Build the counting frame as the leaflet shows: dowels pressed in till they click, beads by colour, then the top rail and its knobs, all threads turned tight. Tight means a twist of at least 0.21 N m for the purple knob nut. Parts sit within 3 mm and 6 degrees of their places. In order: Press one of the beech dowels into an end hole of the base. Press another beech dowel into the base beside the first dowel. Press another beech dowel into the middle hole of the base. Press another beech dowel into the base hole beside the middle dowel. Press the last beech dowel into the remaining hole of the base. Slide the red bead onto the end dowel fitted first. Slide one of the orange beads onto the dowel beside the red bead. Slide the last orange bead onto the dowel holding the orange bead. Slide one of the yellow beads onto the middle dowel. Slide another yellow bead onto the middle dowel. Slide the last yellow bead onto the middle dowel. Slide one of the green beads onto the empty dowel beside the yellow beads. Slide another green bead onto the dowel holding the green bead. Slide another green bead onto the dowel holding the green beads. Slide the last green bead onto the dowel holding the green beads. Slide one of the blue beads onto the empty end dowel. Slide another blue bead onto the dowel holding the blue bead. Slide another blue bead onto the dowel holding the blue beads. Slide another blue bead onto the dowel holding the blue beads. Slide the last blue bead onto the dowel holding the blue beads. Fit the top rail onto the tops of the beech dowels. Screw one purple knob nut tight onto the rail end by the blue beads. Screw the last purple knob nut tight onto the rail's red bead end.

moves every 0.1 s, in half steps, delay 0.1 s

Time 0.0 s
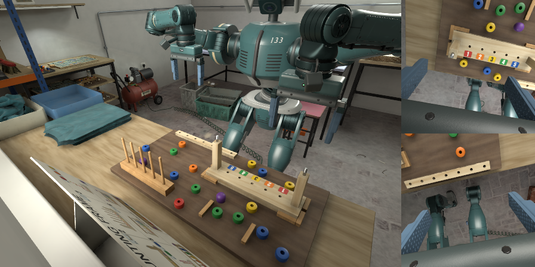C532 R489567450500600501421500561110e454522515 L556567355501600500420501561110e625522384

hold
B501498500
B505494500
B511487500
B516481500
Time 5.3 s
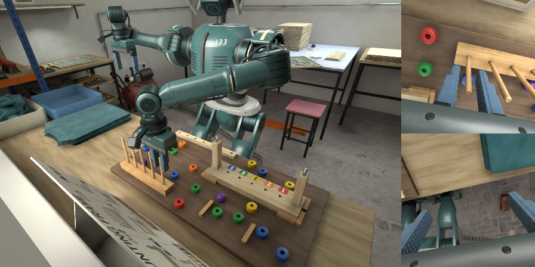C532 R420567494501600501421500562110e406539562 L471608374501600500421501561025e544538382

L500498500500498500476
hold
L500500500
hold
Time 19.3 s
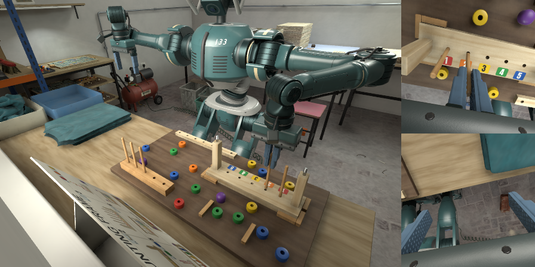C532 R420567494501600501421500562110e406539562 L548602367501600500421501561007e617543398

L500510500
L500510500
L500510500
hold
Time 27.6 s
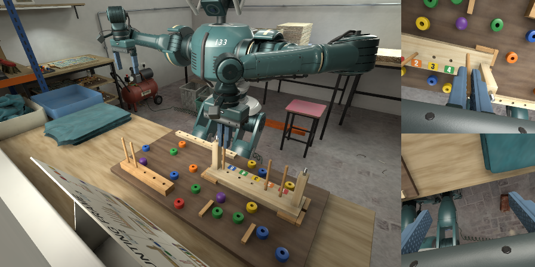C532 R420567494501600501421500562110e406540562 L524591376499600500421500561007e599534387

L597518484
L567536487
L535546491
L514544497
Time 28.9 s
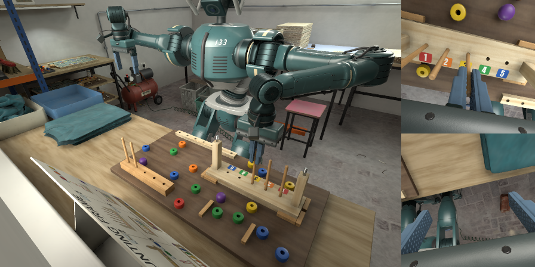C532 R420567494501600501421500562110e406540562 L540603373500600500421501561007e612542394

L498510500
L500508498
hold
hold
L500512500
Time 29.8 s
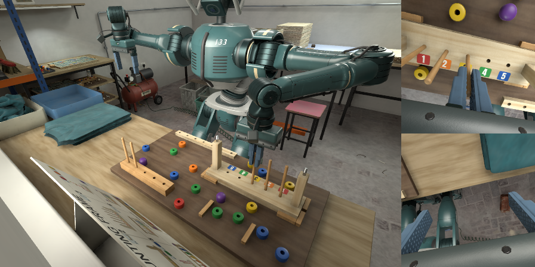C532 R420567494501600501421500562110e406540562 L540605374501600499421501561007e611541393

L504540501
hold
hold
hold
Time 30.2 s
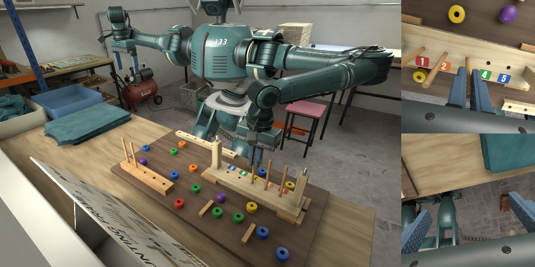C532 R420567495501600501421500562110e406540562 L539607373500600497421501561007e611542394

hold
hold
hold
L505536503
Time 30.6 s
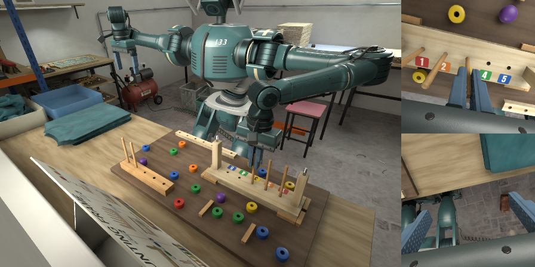C532 R420567495501600501421500562110e406540562 L539607373500600497421501561007e611542394

L507540504
hold
L507536504
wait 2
L505518503
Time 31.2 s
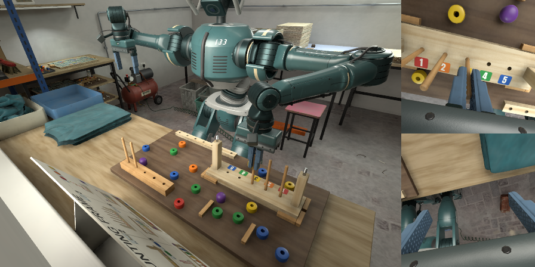C532 R420567495501600501421500562110e406540562 L539608373499600497421501561007e611542394

L504504501506500499515
L504500501
hold
hold
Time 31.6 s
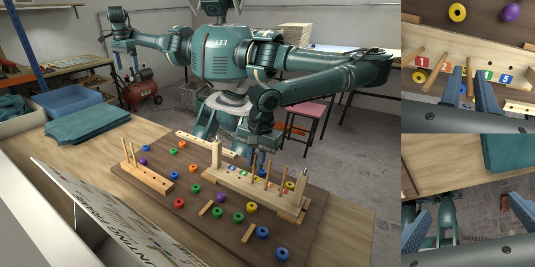C532 R420567494501600501421500562110e406540562 L540608373500600499421500561022e612542394

hold
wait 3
L498500500
hold
hold
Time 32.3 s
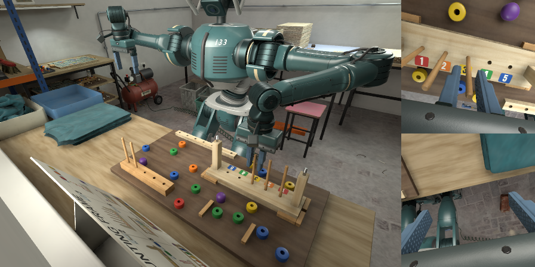C532 R420567494501600501421500562110e406540562 L540608374500600500421500561022e611542394

hold
L500480500500500500503
L498456500
L492428502
L484414504
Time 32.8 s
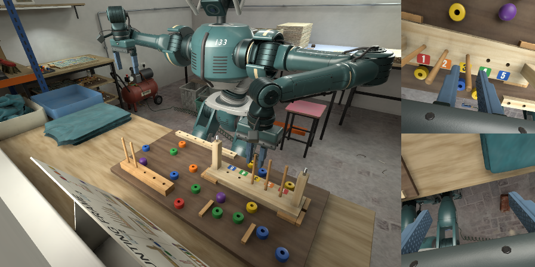C532 R420567494501600501421500562110e406540562 L539603373500600500421500561025e612541394

L463430509
L438458516e445460471
L408486521500500498500
L385502525
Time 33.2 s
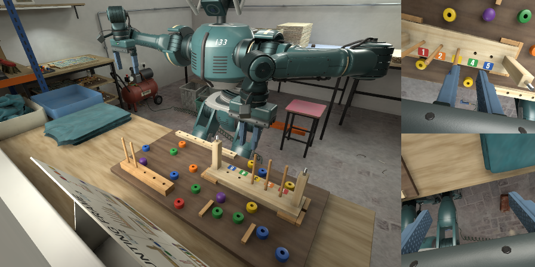C532 R420567494500600501421500562110e406539562 L529588376500600500421500561025e600533388

L374512530
L372512531e375474470
L369512529500500502500e369478482
L367510530e368484492
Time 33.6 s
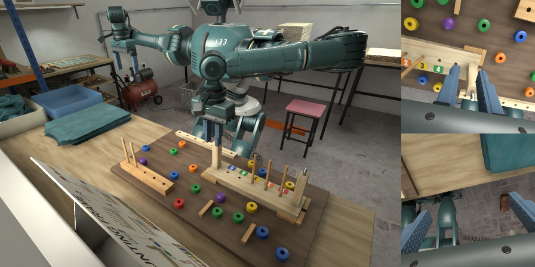C532 R420567494500600501421500562110e406540562 L503590382501600499421501561025e573527381

L367510530
L369510529
L371512529
L371512529
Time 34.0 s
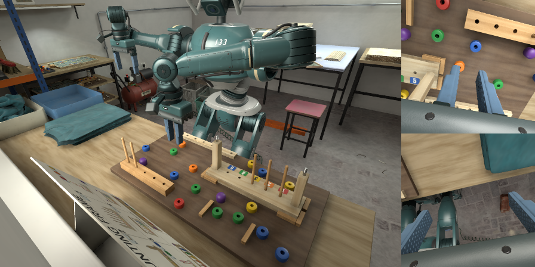C532 R420567494500600501421500562110e406539562 L478592387501600499421501561025e552527382

L375510528
L385510525
L410508519
L441506511
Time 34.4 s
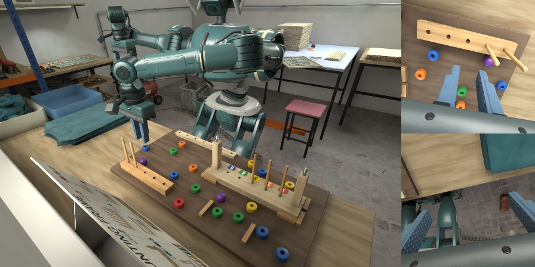C532 R420567494500600501421500562110e406540562 L449595394501600499421501561025e522532393

L472502503
hold
L500500498
hold
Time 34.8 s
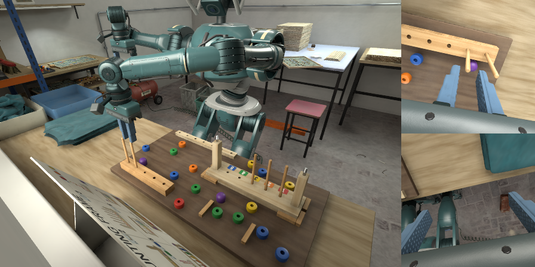C532 R420567494501600501421500562110e406540562 L444595395500600499421501561025e519533395

hold
hold
L500500498
hold
L500500498
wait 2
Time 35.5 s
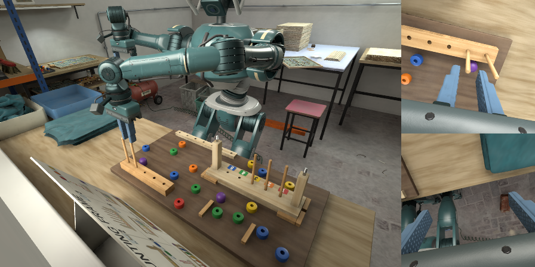C532 R420567494501600501421500562110e406540562 L444595394500600499421501561025e519533395

hold
L500500502
L502506501502500500500
L502532501
L500558500e496522499
L500564500
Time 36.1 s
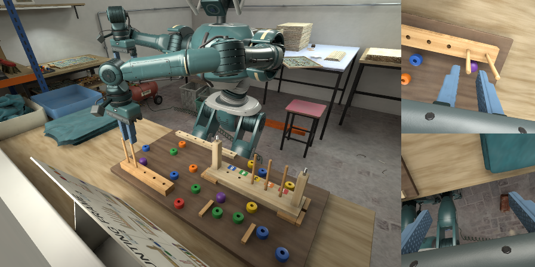C532 R420567494501600501421500562110e406540562 L444599395500600500421500561025e518536395

L500550500
L500528500
hold
hold
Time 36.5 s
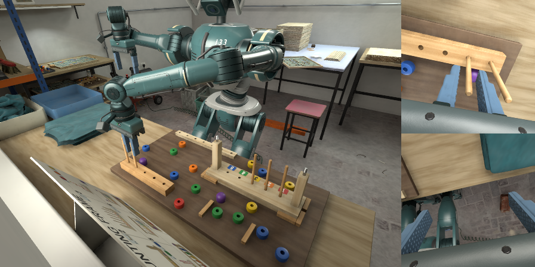C532 R420567494501600501421500562110e406540562 L444608394500600499421501561025e518539394

L500500500500500500475
hold
hold
hold
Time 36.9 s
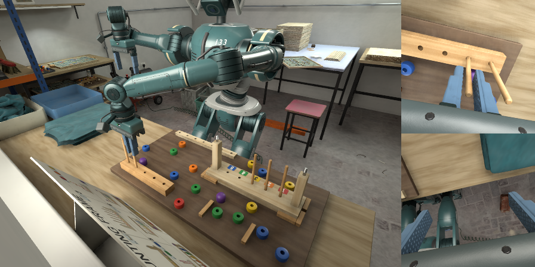C532 R420567494501600501421500562110e406540562 L444608394500600499421501561008e518539394

hold
hold
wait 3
L500480500
L500456500
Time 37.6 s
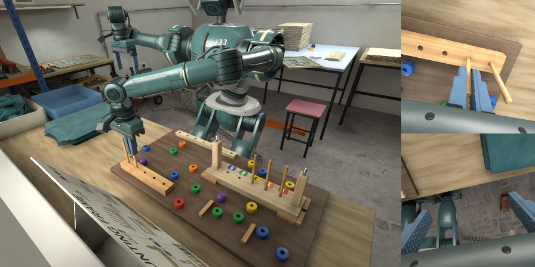C532 R420567494501600501421500562110e406540562 L444608394500600499421501561007e518539394

L508434500
L520424497
L545430491
L571448488
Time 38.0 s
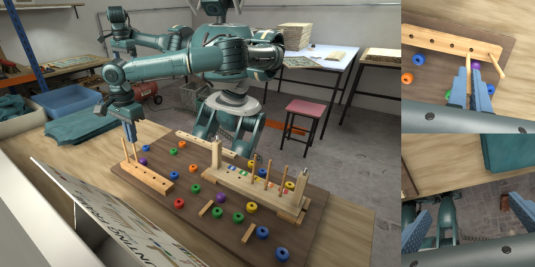C532 R420567494501600501421500562110e406540562 L449592394500600499421501561007e524530392

L600474481
L618492478e615476456
L628504478
L629508480
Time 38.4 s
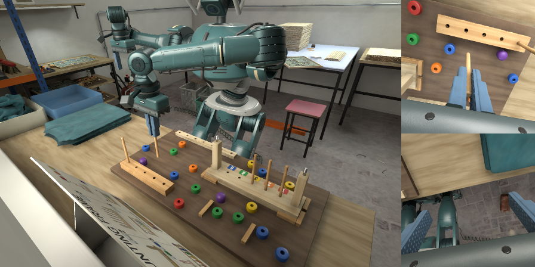C532 R420567494501600501421500562110e406539562 L472589390500600499421500561007e547525383

L628510478
L628510478500500498500
L630510477
L630510477e627518513
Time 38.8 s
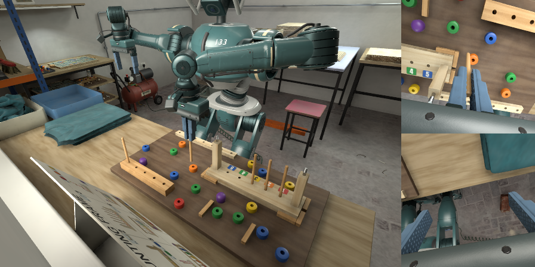C532 R420567494501600501421500562110e406539562 L496591386500600499421500561007e567527381

L628512476e630520525
L624514477
L607522481
L581530486
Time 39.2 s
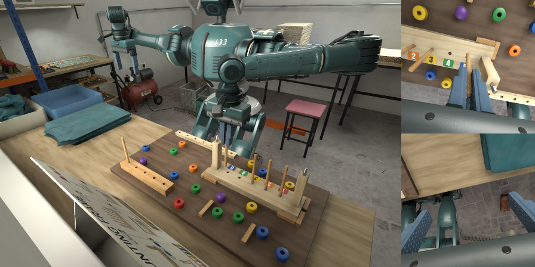C532 R420567494501600501421500562110e406540562 L525594381500600500421500561007e600534387

L546538493
L518538498
L504524499
hold
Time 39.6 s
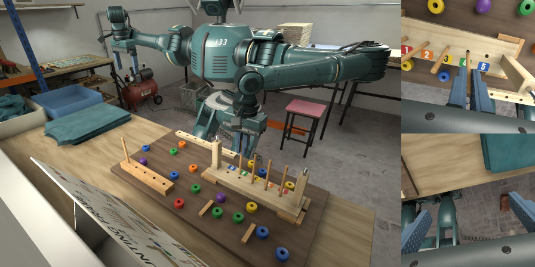C532 R420567494501600501421500562110e406539562 L531601381501600500421501561007e605538390

hold
hold
L500506498
L500512498
L500514500
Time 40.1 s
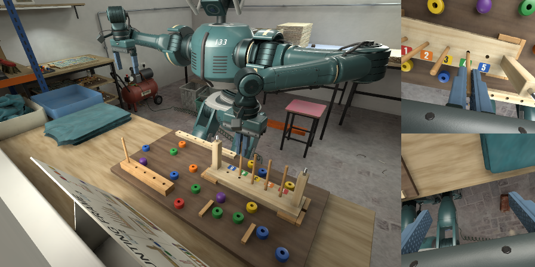C532 R420567494501600501421500562110e406539562 L531601380501600500421501561007e605538390

L500512500
L498510500
L500510500
hold
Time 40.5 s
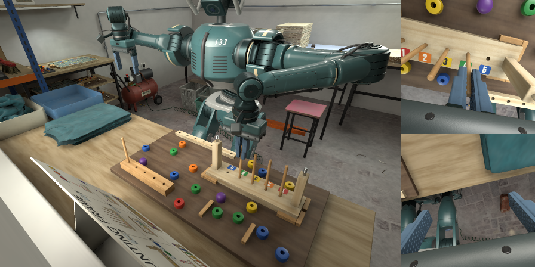C532 R420567494501600501421500562110e406539562 L531604380501600500421501561007e605539389

hold
L500502500
hold
L500504500
L500510500
L500516500
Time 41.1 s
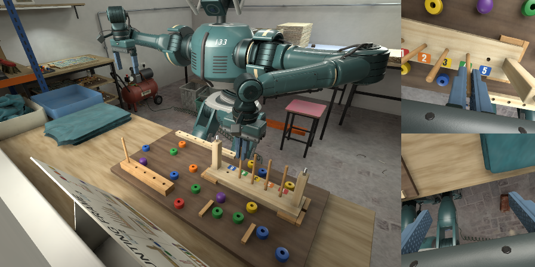C532 R420567494501600501421500562110e406539562 L531604380501600500421501561007e604539389

L500520500
L500522500
L502528501
L502532501
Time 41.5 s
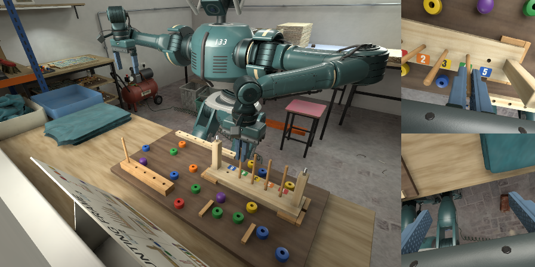C532 R420567494501600501421500562110e406539562 L531606381501600499421501561007e604540389

L502534501
L504538501
L504538501
L505536503
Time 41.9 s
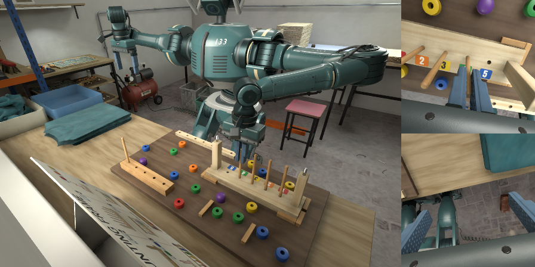C532 R420567495501600501421500562110e406539562 L531608380500600498421501561007e604540389

hold
hold
hold
L504516501
L502504501504500499515
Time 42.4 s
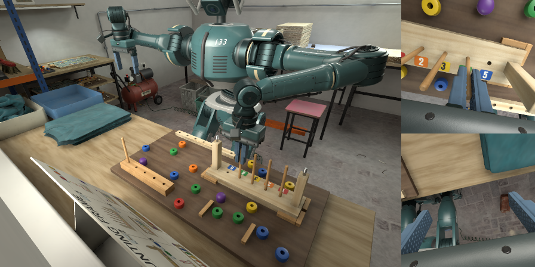C532 R420567495501600501421500562110e406540562 L531608380500600498421501561007e604540389

L502500501
hold
hold
hold
